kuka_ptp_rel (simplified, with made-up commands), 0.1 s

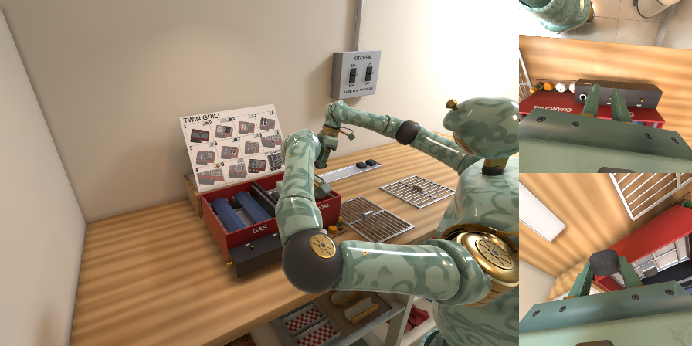R joints 116 25 -80 69 132 -114 37, 653 -133 171, 16 17 -97, -73 69 0, 46. L joints 127 55 -87 109 158 -132 77, 479 263 180, 0 -1 -100, 48 88 -1, 21. Torso joints 192. Base. Camera 142 755 606, 63 -65 -43, -73 -68 -4

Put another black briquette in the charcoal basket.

R: PTP_REL {A1 -0.23, A2 -4.02, A3 0.82, A4 -2.80, A5 0.00, A6 -0.25, A7 -2.98}
R: GRIP(36.5)
L: PTP_REL {A1 0.04, A2 -0.02, A3 -0.01, A4 0.03, A5 0.03, A6 0.00, A7 0.06}
